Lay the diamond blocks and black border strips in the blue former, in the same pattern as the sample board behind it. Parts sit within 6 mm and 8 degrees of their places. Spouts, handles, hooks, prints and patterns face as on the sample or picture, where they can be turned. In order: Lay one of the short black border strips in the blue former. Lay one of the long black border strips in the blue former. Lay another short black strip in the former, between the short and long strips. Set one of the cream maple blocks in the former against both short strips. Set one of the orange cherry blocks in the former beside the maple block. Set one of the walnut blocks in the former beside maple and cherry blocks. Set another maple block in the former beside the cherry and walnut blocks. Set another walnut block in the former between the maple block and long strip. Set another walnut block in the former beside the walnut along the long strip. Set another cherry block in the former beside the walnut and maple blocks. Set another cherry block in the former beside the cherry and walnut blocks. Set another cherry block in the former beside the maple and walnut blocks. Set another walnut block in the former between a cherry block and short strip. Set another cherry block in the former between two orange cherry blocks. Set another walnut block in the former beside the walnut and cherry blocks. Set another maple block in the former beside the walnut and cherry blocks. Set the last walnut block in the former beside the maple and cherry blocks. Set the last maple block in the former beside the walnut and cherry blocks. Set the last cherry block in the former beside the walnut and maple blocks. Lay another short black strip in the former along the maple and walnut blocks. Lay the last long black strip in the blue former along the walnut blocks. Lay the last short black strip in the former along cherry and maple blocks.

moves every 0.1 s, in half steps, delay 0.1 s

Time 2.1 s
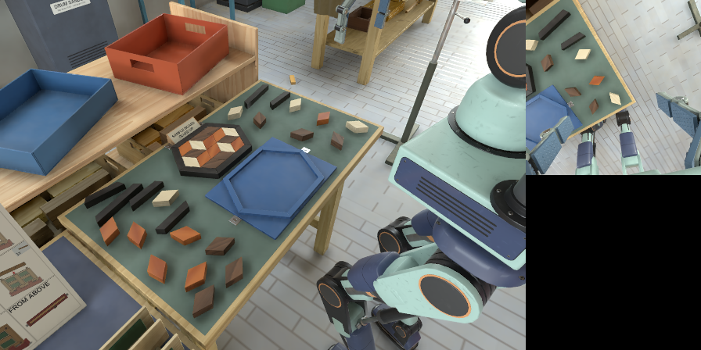C545 R567590469500600500580500560138e585468400

hold
R495506502500504500500
R486514508500512500460
R469530514500524500460
R451548522500538500460
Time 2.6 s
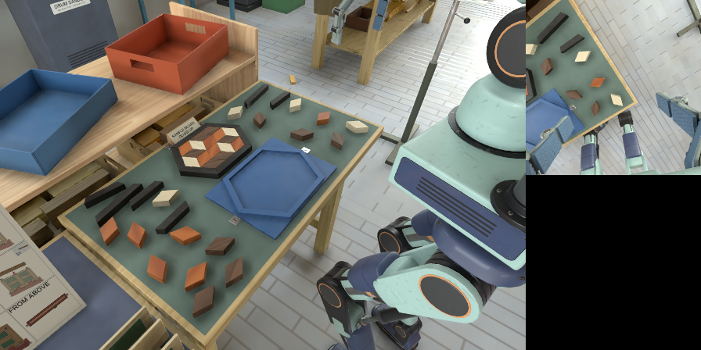C545 R564593470500600500586500552130e583470403

R433568530500552500460
R417584539500564500460
R409592543500572500460
R409594543502574501460
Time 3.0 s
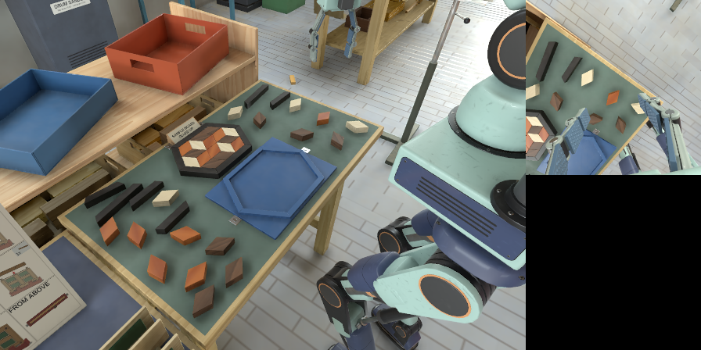C545 R547610478501600499600499509075e568483415

R407594542502574501460
R409592543502572501500
R417584539502566501500
R430572533502558501500
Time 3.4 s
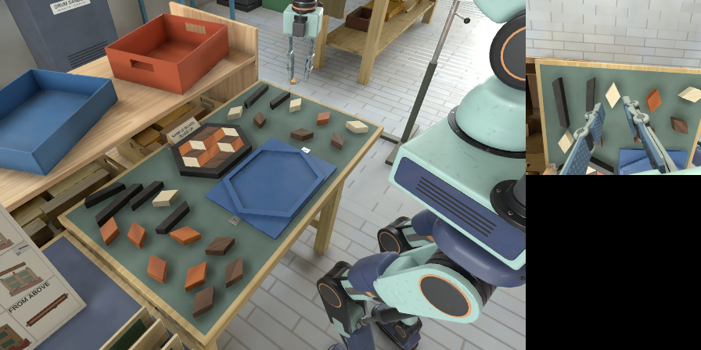C545 R528630487501600499590498457035e550504424

R447552527503544503500
R466532517503526503500
R483516511502514501500
R494506504502506501500
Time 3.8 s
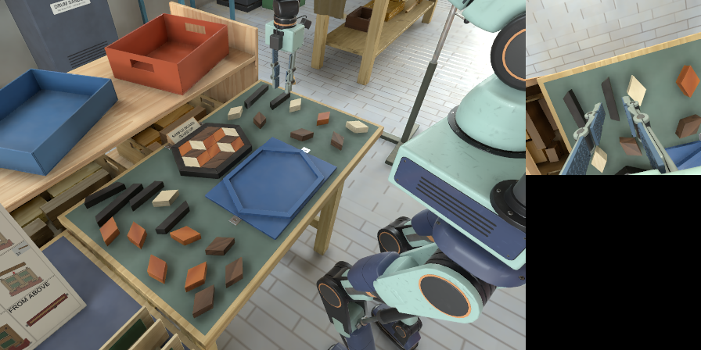C545 R520638491501600499578499438035e545515426

hold
R500498500
hold
R497508501
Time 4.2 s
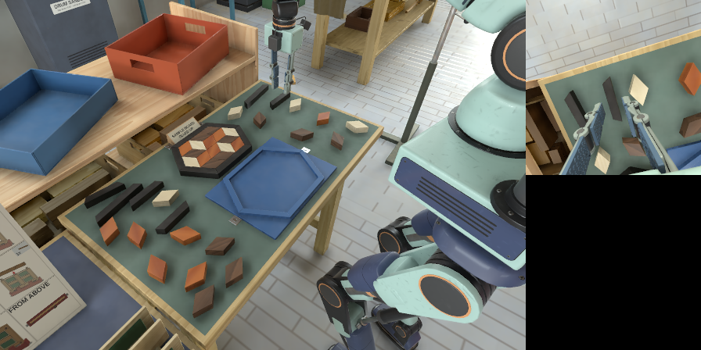C545 R520638491500600500578500437035e545515426

R496518500
R496530500
R497536501
R500534500
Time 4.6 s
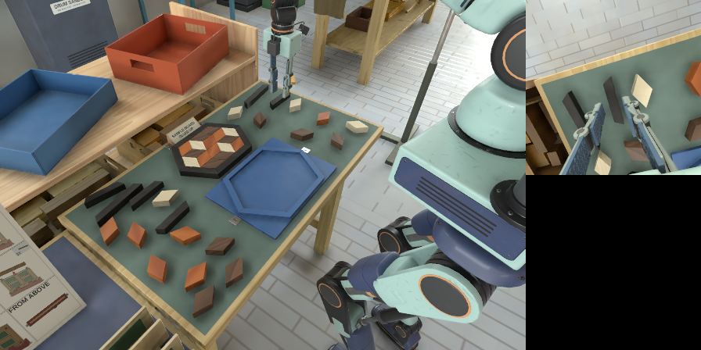C545 R519644491500600500578500437035e544519427

R500524500
R499512502
hold
hold
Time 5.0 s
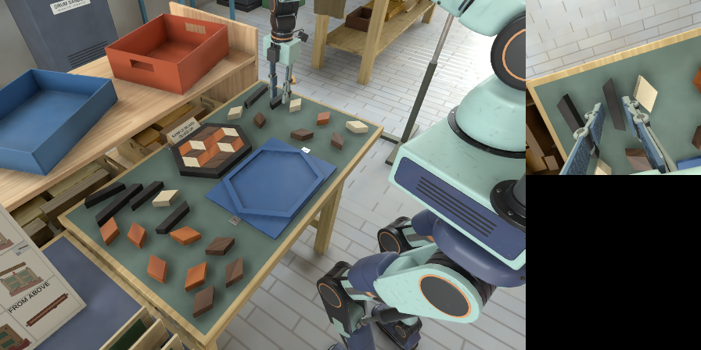C545 R519647491500600500578500437035e544522428

R501500498500500500480
hold
hold
hold
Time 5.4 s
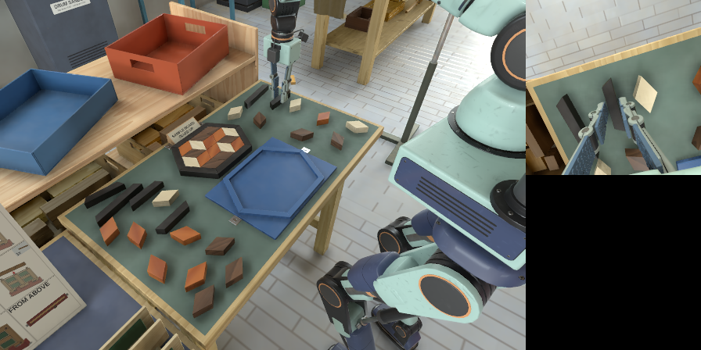C545 R519647491500600500578500437018e544522428

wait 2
R500490500500500500495
R500478500500498500500
R500460494500494500500
R499450485500486500500
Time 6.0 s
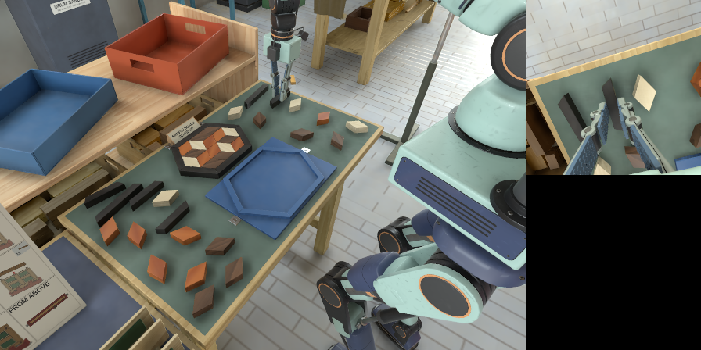C545 R519644491500600500579500438018e544518427

R498456467500470500500
R496472447498454499500
R495486428498436499500
R497494413500422500500
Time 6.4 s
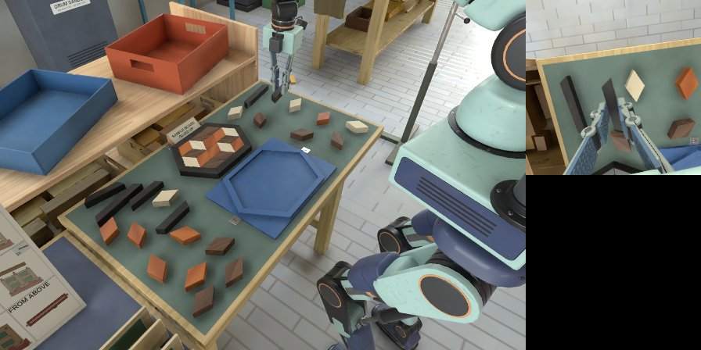C545 R518636483500600500592500461018e546507421

R497498407500418500500
R496498404500416500500
R495498406498416499500
R498500405498414499500
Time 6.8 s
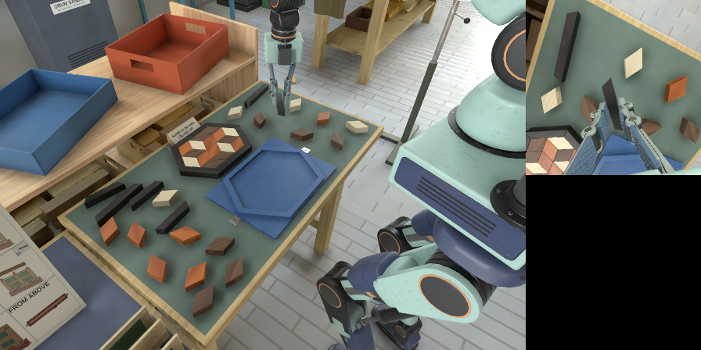C545 R518636462500600501597500522018e549496415

R497500407500416500500
R498500405500416500500
R495500406498416499500
R497504407498416499500
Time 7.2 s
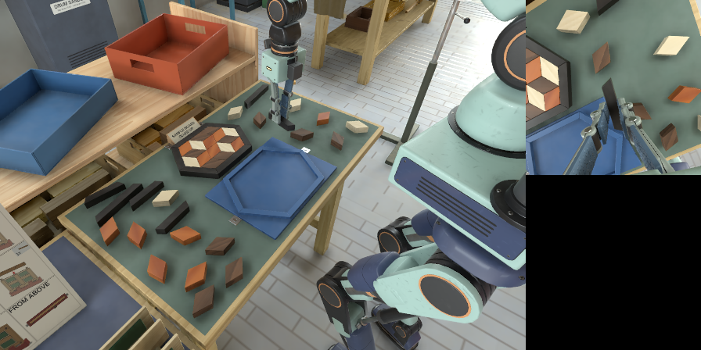C545 R517636442500600501565500576018e551490410

R497508422500428500500
R499510435500442500500
R498508454498460499500
R500506472498476499500
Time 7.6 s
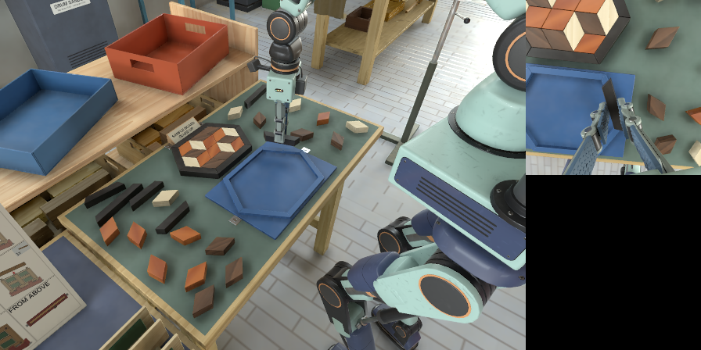C545 R516638426500600501520499598018e549488407

R501504487
hold
R500500500500500500500
hold
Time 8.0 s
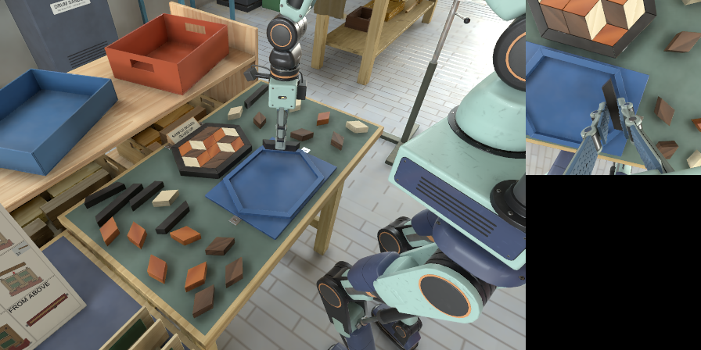C545 R516638423500600500512500599018e549489406

R499500502
R500502504
R502506505
R503510503
R501512503
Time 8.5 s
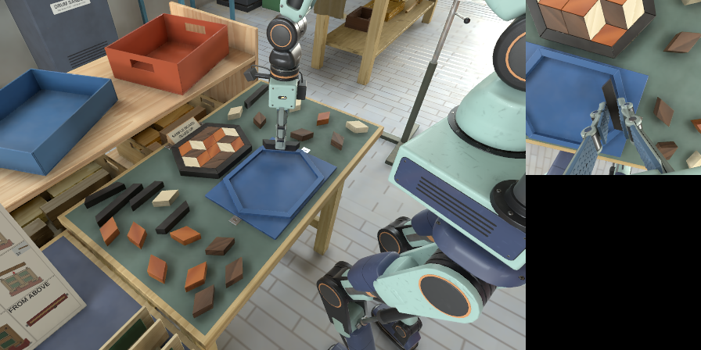C545 R517639424500600500513500599018e549489407

R499514502
R500514500
R500514500
R500512500
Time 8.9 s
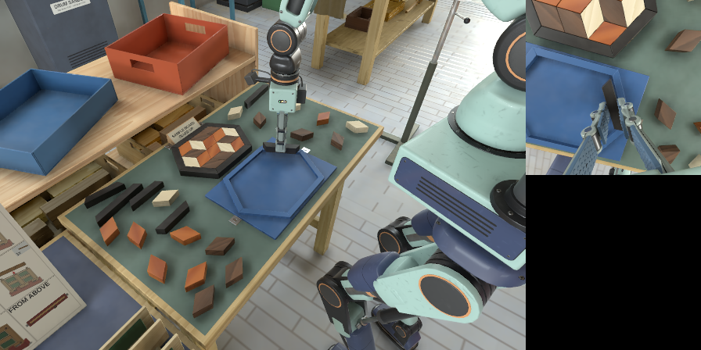C545 R517642424500600500513500599018e547492408

R500514500
R500514500499502502500
R499512504
R500508504500500500500
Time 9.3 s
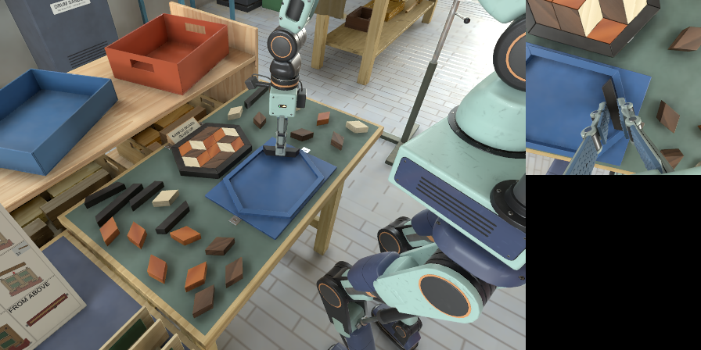C545 R517645424500600500513500599018e546494410

R501504503
R501502503500500500510
R501502503
hold
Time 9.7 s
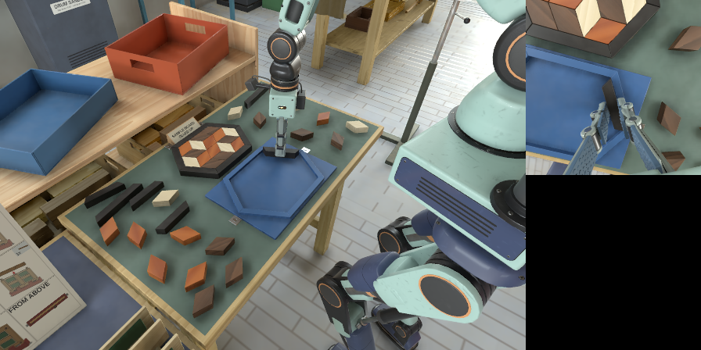C545 R517646425500600500513500599026e546495410

hold
hold
hold
R500494500
R500486500
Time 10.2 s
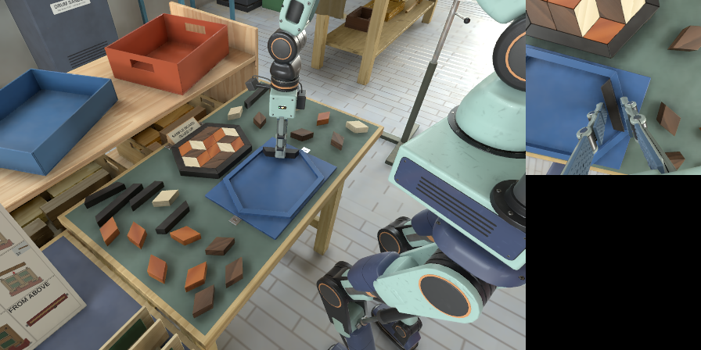C545 R517646425500600500513500599028e546494410

R500474506500496500500
R495466518502492501506
R490472539502482501500
R485482563500472500500
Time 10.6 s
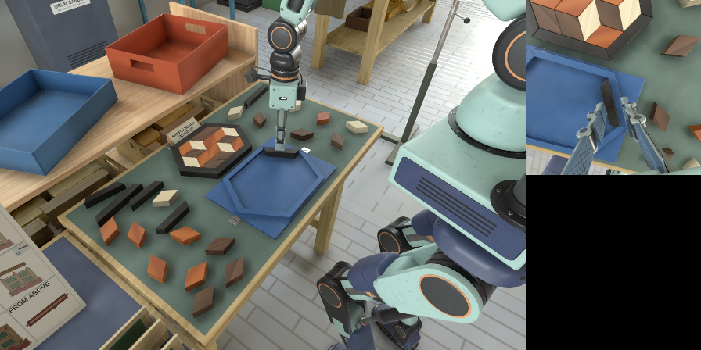C545 R516640429499600501506499600034e550491410

R479492588500460500500
R475496606500452500500
R470500619500446500500
R471502622501446503500
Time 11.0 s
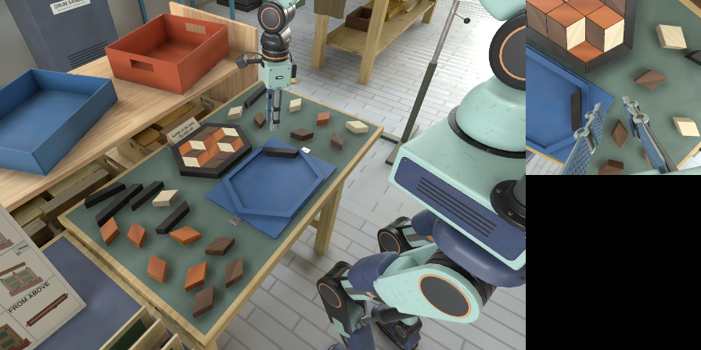C545 R511638451501600500472501596034e556499424

R471500622501444503500
R470500623502442501500
R470500623502444501500
R471500622503446503500
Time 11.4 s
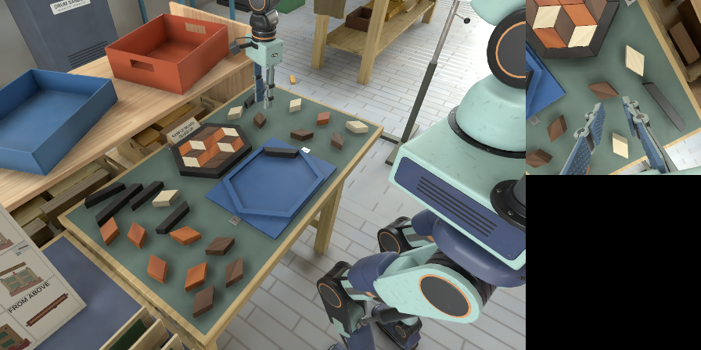C545 R505638477501600499435502576034e560515437

R475500606503454503500
R477500588504462501500
R484500560504472501500
R490500537504482501500
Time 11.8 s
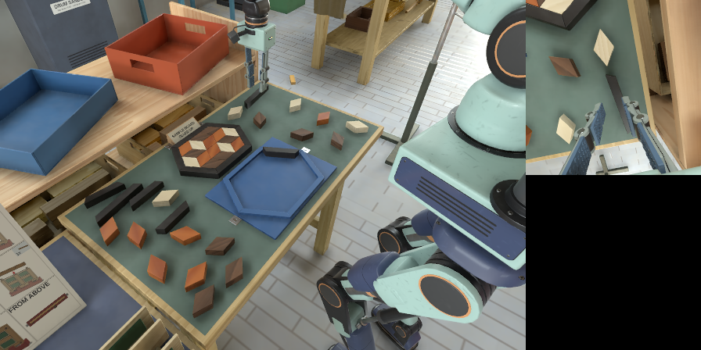C545 R500638496500600499416501554034e558532441

R495500518
R496500505502498501500
hold
hold
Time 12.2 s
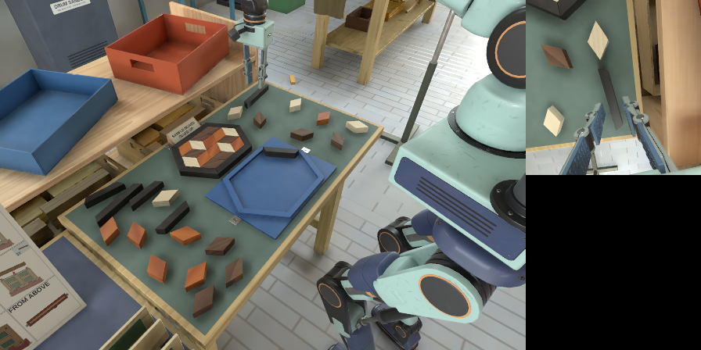C545 R500638498500600500414500551034e558535441

hold
hold
R498500499500498500500
hold
R498500499500498500500
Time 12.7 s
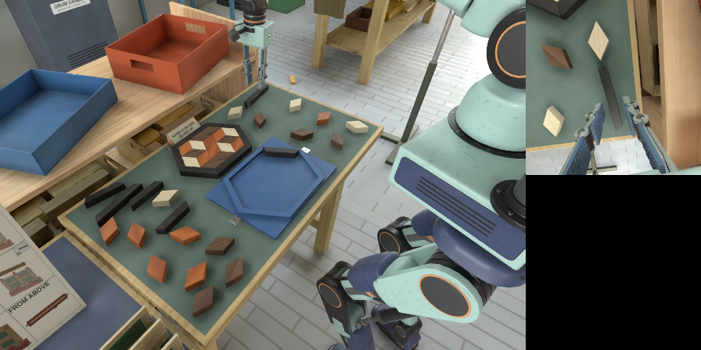C545 R500638498500600500413500550034e558535441

R500500500
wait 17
R504512500499502502500
R507524498
R505534498500502500500
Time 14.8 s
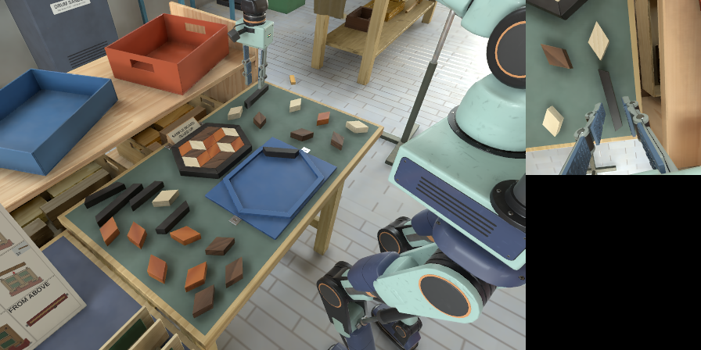C545 R500640498499600500414500550034e558535442

R503538499
R500532500
R500520500
hold
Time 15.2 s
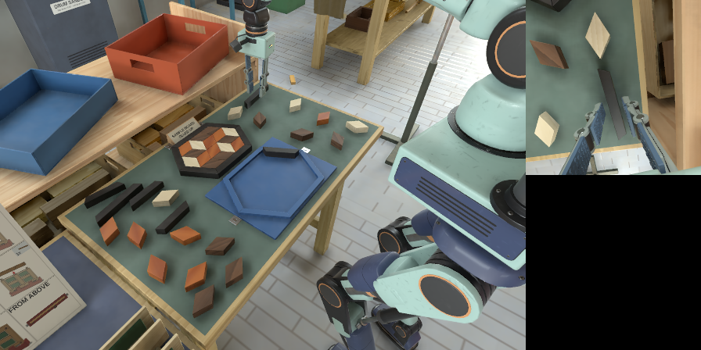C545 R501647497500600500414500551034e557540442

hold
R500500500500500500481
hold
R500500500
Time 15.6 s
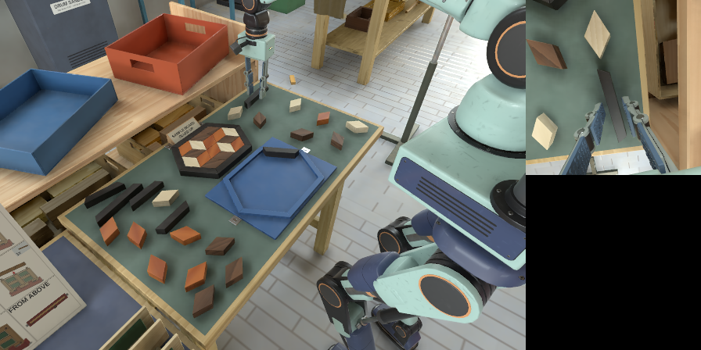C545 R501648497500600500414500551029e557540442

hold
hold
hold
R500490500500500500495
R500478500
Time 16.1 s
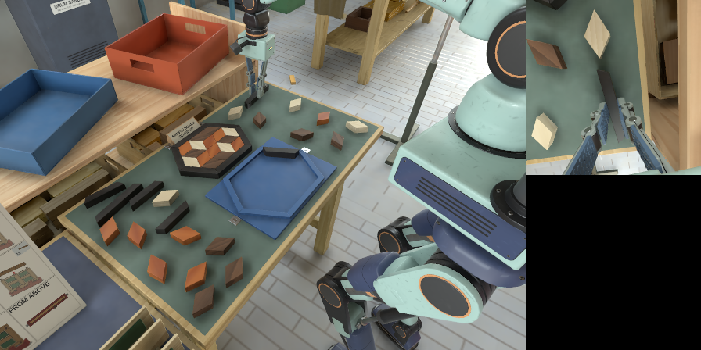C545 R501648497500600500414500551018e558539442

R501462496
R502452488
R508458469
R512472447498502499500
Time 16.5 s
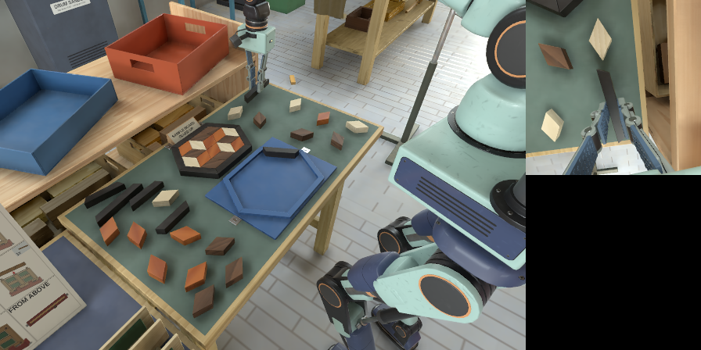C545 R501639496499600500414499551018e560529441

R517486421
R524494398500504500500
R529500385
R528500380498504499500
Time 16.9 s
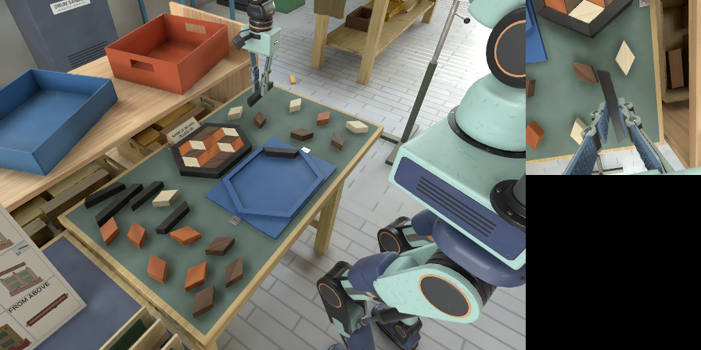C545 R505637477499600501415498553018e564511436

R528500380
R530500377496502499500
R532500377497504497500
R528500380497504497500
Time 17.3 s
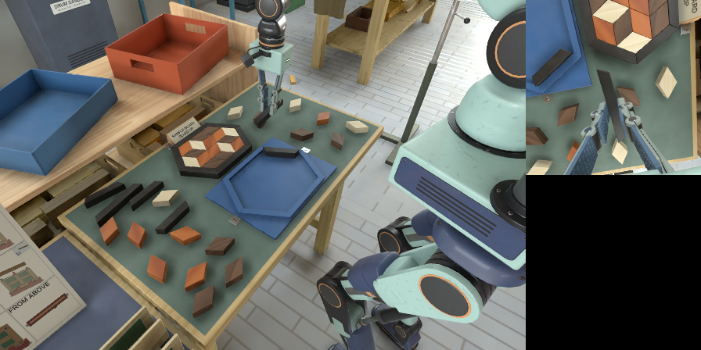C545 R512637452499600501417499555018e562497426

R528502380
R529502378498504499500
R530500381
R530500381498504499500
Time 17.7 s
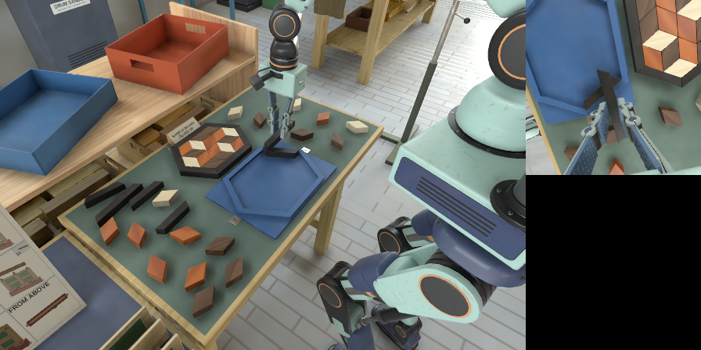C545 R517637426499600501418499558018e557488413

R529502383
R529504385499504497500
R526508398
R521510416499502497500
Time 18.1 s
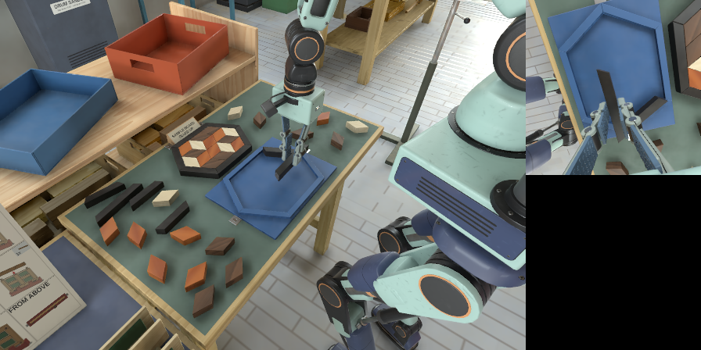C545 R523637401499600501420499560018e548483396

R515510444498502499500
R511508466
R506504485
hold
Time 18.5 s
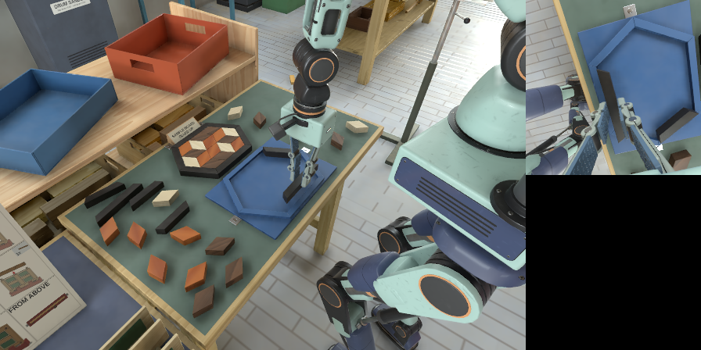C545 R526639390499600500420499561018e544483389

hold
hold
R498502499
R496506500
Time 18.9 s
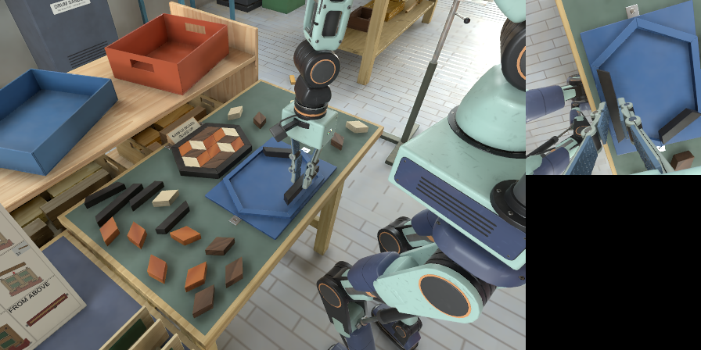C545 R526639390500600500421500561018e544483389

R497512501
R500516500
R500514500
R500512500
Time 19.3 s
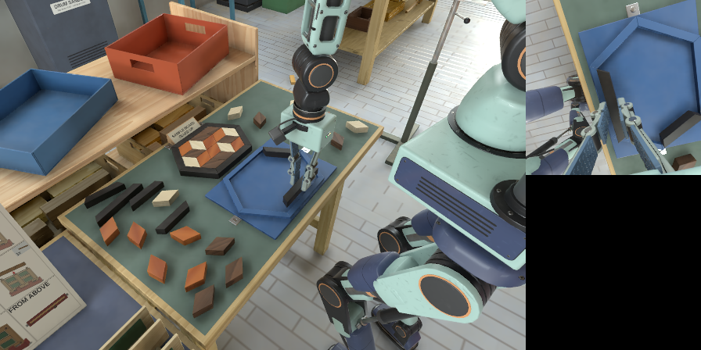C545 R526642390500600500421500561018e541486389

R500514500
R500514500
R503510499
R504508495500502500500
